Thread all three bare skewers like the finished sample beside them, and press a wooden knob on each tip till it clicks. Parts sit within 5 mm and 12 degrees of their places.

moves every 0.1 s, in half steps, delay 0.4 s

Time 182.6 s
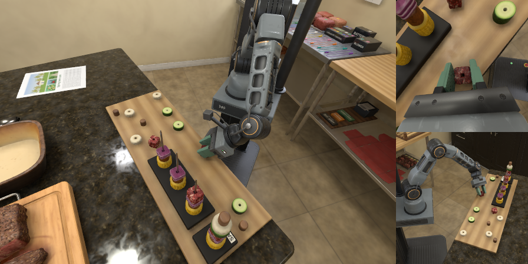C547 R509629349430571512517499599032e553540408

R489426474500464500500
R483428465500462500500
R481432459500462500500
R479436452500462500500
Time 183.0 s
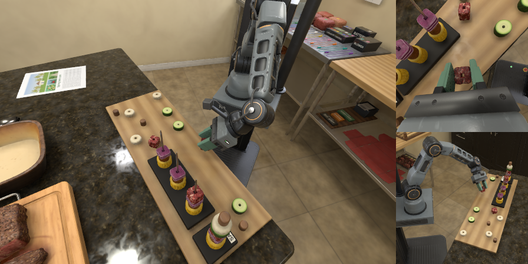C547 R508618347429571504505500600032e553536414

R476440448500462500500
R474446445500462500500
R474450445501462502500
R472454446501466502500
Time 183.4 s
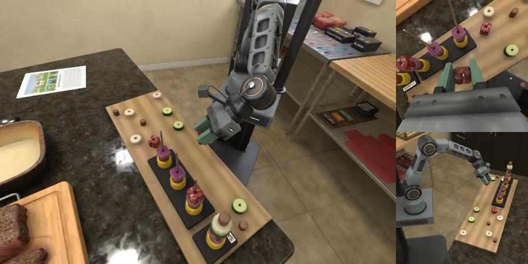C547 R504601338432571482475500597032e553531423

R472460449500472500500
R471470459498482501500
R477480470498492501500
R486490483
